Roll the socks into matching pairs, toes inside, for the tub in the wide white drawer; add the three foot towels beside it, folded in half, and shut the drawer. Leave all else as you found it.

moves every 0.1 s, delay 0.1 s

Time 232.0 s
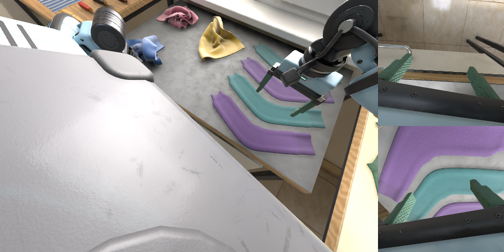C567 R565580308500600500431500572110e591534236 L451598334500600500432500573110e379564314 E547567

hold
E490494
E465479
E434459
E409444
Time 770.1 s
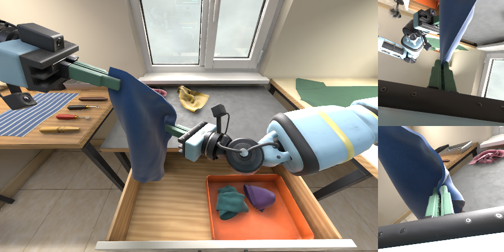C543 R482561318416512552554522581003e601525285 L464524310588544517482500598002e363530253 E500543

R506499491496491501500 L497511493500502500500
R506499490496491501500 L496511493
R506500490496490500500 L497511492
R506500491496490498500 L497511493500501500500
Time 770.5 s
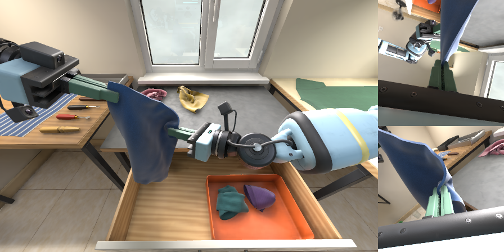C543 R485561313409514540542528586003e608528281 L462529306589544515483500599002e361533249 E500543

R507500490496491497500 L497511493500502501500
R507500489497491497500 L497511493
R507500490498491496500 L497511493500502500500
R507500490498491494500 L497511492
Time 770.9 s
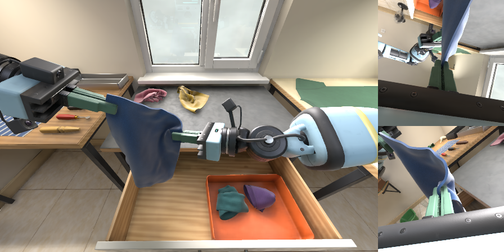C543 R488561310406519528533531589003e612528278 L461533304588544514485499599002e359534247 E500543

R507500490498491493500 L497511493500501500500
R507501489499491492500 L497511493
R508501490500492491500 L497511493500502500500
R508501490500492491500 L496511493
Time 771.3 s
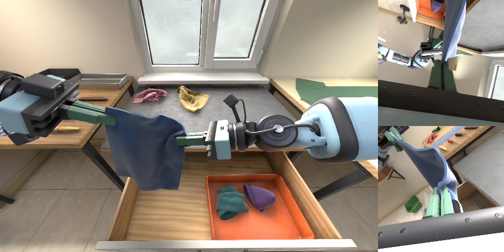C543 R492561305406531513523529593003e614522275 L460539300589544512487499599002e357536242 E500543

R505502489500492490500 L497511492
R504502488501492488500 L497511492500501501500
R503502488502492487500 L497511493500502501500
R504502488503493487500 L497511493
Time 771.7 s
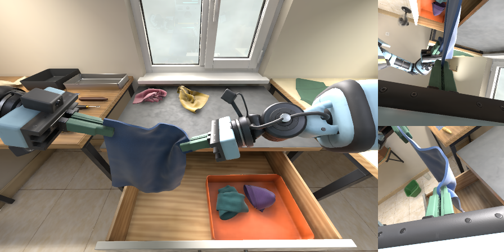C543 R494562300410544504517526595003e613514274 L458543297589545511488499599002e356537239 E500543

R504502489503493487500e489475496 L497511493500501500500
R504502489504494487500e489478496 L497511492500502500500
R504502489505495486500e488477495 L497511493
R505502490505495486500e487478495 L496511493
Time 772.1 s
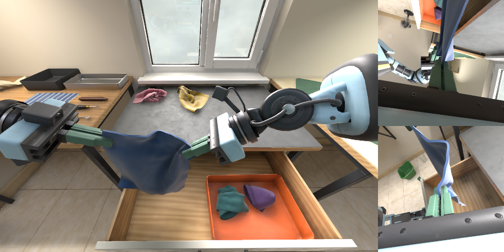C543 R496563295422563498512517598003e606500271 L457548294589545509490499600002e355539235 E500543

R505502491505495486500e486478495 L496511493500501500500
R505502491506496487500e486479494 L497511493501502500500
R505502491507497487500e489484495 L497512493
R504501491507497487500e491491499 L497511493500501500500
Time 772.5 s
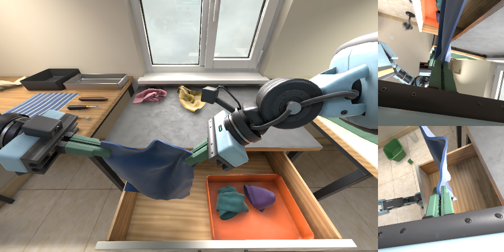C543 R498564291435576499509508599003e602493269 L456553291589545508492498600002e354539232 E500543

R504500493507497488500e493495501 L497511492
R504501494507498489500e493496501 L497511492500502501500
R504501494508498490500e493496501 L497511493
R504501494508498490500e493495501 L497511493500502500500
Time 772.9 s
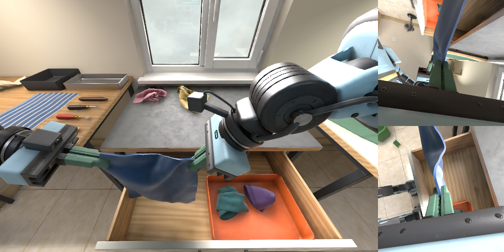C543 R500564288452587507505495600003e598489269 L454558288589545507494498600002e353540227 E500543

R503500495507499491500e492496502 L497510493
R503500496507499492500e493497502 L497509494500501500500
R503500496507499493500e493497501 L498507496
R503501496506499494500e493497501 L499505497
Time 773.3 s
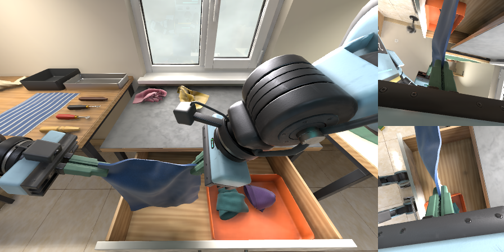C543 R502564286462591515502484599003e595488270 L453562285589545506495498600002e353540225 E500543

R502500498504499496500
hold
L500501500
hold
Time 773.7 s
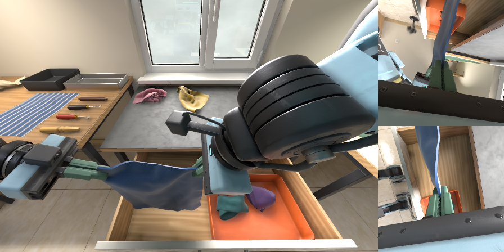C543 R502564285467592520500478598003e593487270 L453563285589545505495498600002e353540224 E500543

L500500500
hold
hold
hold
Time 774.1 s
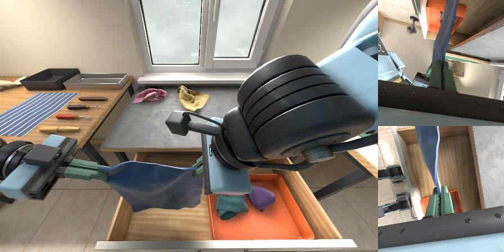C543 R502564285467592520500479598003e593487270 L453564285589545505495498600002e353540224 E500543

hold
hold
hold
hold
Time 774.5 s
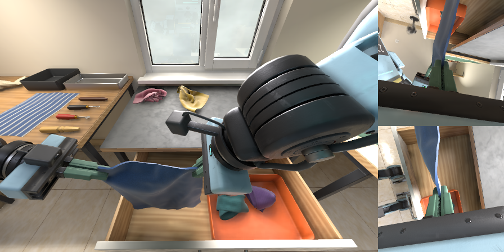C543 R502564285467592520500479598003e593487270 L453564285589545505495498600002e353540224 E500543

hold
hold
hold
hold
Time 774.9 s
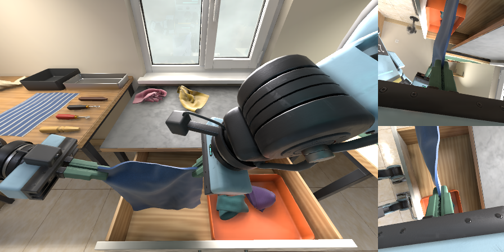C543 R502564285467592520500479598003e593487270 L453564285589545505495498600002e353540224 E500543

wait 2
R501503499e502505503 L500503499
R502507499500500500500e503509506 L501506498500501500500
R504510499499500500500e503511507 L501509498
R505512498498500499500e503512508 L501511498
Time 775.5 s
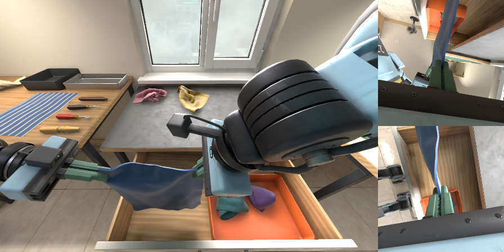C543 R503566284467592520500479598003e594489272 L453565284589545505495498600002e353540224 E500543

R504514498e503517511 L501513498
R504515499499500499500e503520512 L501514498
R503514499498500498500e502518511 L501513498
R503513499e501515509 L501512499
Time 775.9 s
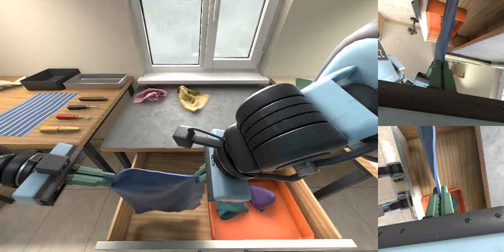C543 R505572284468593518500481598003e596496276 L453570284589545505495498600002e353541224 E500543

R502512499499500499500e500512507 L500511500
R501510501499500499500e500512507 L500510501501500500500
R500509505499500499500e502519509 L500510506
R500508511e503522509 L500509511501499501500
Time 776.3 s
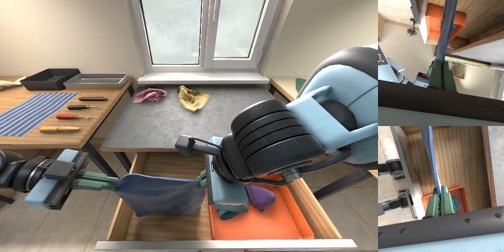C543 R506577284470594515499484599003e596505281 L453576284589545505495497600002e353542225 E500543

R500509513 L500508513
R500508513 L500507513501499500500
R500508513 L500508512501499500500
R500508512 L500509512501498500500
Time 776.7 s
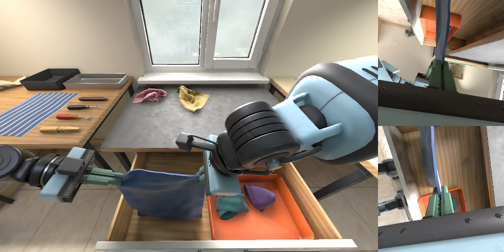C543 R505581290471594515500484599003e597510283 L453579290589545507494496600002e354544230 E500543

R500508512 L500508511
R500508512 L500508511501499500500
R500508512 L500509511501499501500
R500509511 L500509511501498502500
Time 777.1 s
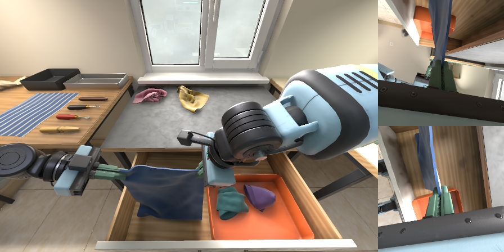C543 R505585295470594515500484599003e596514284 L454583295589545510492495600002e355546233 E500543

R501509511500501499500 L500509511501498502500e502500508
R501509511 L500509511501498502500e502500508
R500509511 L500509512502498503500e502500508
R500510510 L500510511502498503500
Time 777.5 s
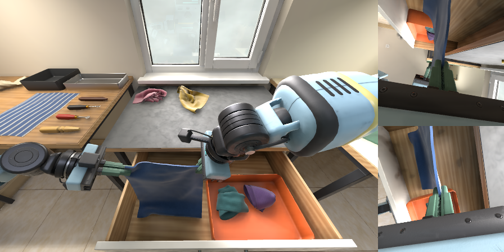C543 R506589300471595515500485599003e596516286 L453587300587548513489493599002e356546237 E500543

R500510511501500499500 L500510510502498503500
R500510510 L499510510501498503500
R500509510500500499500 L499510510501498503500
R500509511 L500511510502498502500
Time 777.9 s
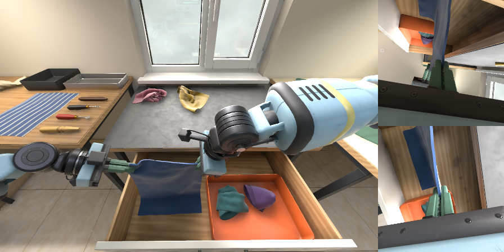C543 R505593304472595515500484599003e594519287 L453591304584551517486491599002e357547240 E500543

R500510511500500499500 L500511511502497502500
R500511510e494503503 L500510510502497503500
R500511510501500499500 L500510510502498503500
R500510510 L500510510501498502500
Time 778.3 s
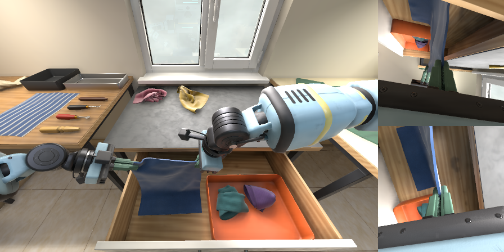C543 R505598309474595515500485599003e592521288 L454596309582554521483488598002e358549243 E500543

R501510508500500499500 L500510508501498502500
R501509507 L500509507502498502500
R500507506 L500507506501498502500
R499504505 L500505504501499502500
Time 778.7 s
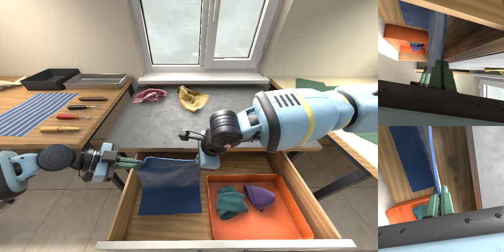C543 R506602312475596515500485599003e591524289 L454600312580555524481486597002e359550245 E500543

R500502502
hold
L500500500
hold
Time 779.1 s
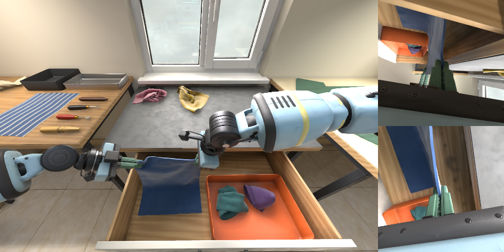C543 R505603314475596515500484599003e591525290 L454602313579557525480485597002e360550246 E500543

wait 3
R500500501 L500500501
R500503503500500499500 L500503503500500501500
R500506506 L499506506501500502500
R500508510500500499500 L499509510502499504500
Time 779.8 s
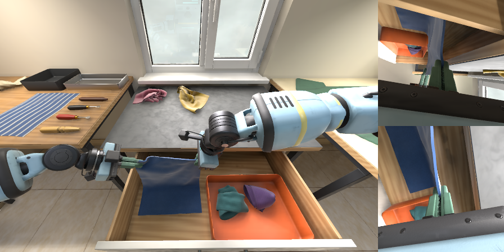C543 R505604315476596515500485599003e590525290 L454603315578557525481484597002e360551247 E500543

R500510512 L499511512503499506500
R500513513500500499500 L500512513503500506500
R501514514 L499513513503500507500
R501513513500500498500 L499514512503499508500
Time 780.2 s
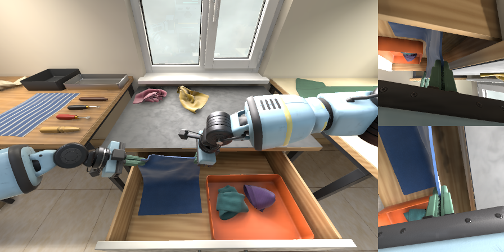C543 R505609320477596515500485599003e588528291 L453607320573562527482480596002e362551251 E500543

R501512511 L499513512503499507500
R500511510501500499500 L499511510503500507500e506496512
R500510509501500499500 L499510508503500508500
R501509507500500498500e494503502 L499509507503500508500
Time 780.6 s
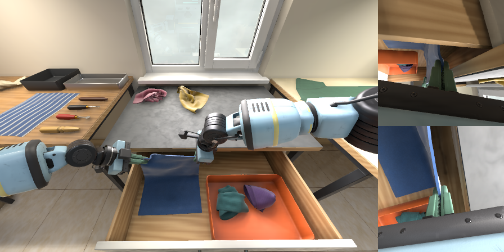C543 R505614324478597515500485599003e586532292 L453612324566569530483474595002e365550256 E500543

R501507505e493500502 L499508506503500507500
R500505503500500499500e496500501 L498506504503500507500
R500504502500500499500 L498504502503502507500
R501504500500500498500 L499503499503505508500
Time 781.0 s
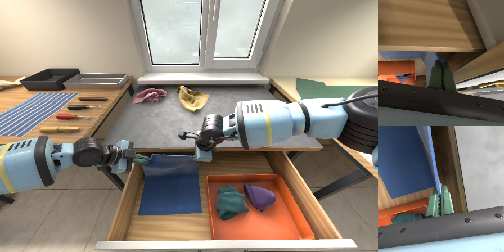C543 R505617327480597514500485599003e583533293 L453616327558575533488468594002e368549260 E500543

R501503498 L499503497503508509500
R501502496 L499502496503510508500
R501501495501500499500 L499502495502510508500
R500501494 L499502494502510509500
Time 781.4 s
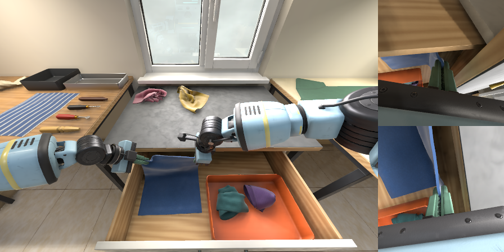C543 R506618325482597514499485599003e582533293 L453617325553580529502464593002e369548262 E500543

R500501492500501498500 L500501493502510509500
R501502492 L500501492502510508500
R501501492 L499501491503510508500
R500501491500500499500 L499502491503511508500
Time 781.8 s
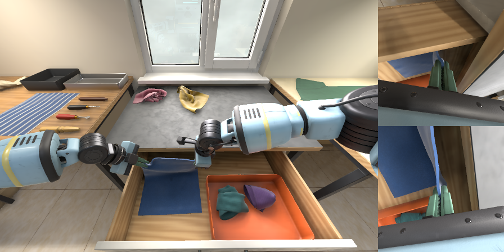C543 R506619322483597515500485599003e582533293 L453618322547585525521462590002e370547264 E500543

R500501491 L500502492502510509500
R500502491500500498500 L500501492502510509500e505493507
R501503492 L500501492502510508500e504493506
R501503492 L499502492501511508500e505496506
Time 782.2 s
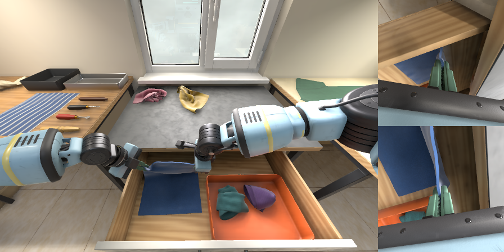C543 R505619318485598515500485599003e582532293 L453618318539590521539463584002e371545265 E500543

R500503493499500499500 L499503493500511507500e505497506
R500504493 L500503493500511507500e506496507
R500505493499500500500 L500504493500511507500
R500504493 L500504493500511507500
